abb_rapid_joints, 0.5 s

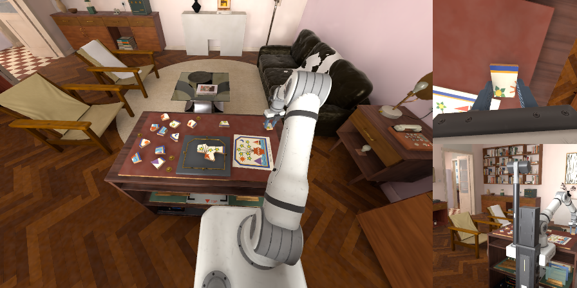R joints 14 50 79 0 51 -30, 685 -151 878, 0 0 -100, 28 -96 0, 42. Torso joints 505. Base. Head 3 52. Camera -1 154 1530, 62 3 -78, 5 -100 0
MoveAbsJ [13.6,50.0,78.8,0.2,51.2,-30.1], vmax, fine, tool0;
g_MoveTo 42.0;
Set_torso [505.0];
Set_base [0.0,0.0,0.0];
Set_head [3.0,51.6];

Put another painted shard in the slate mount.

MoveAbsJ [6.4,41.5,90.7,0.2,47.6,-38.2], vmax, fine, tool0;
g_MoveTo 38.5;
Set_base [-0.1,0.0,0.0];
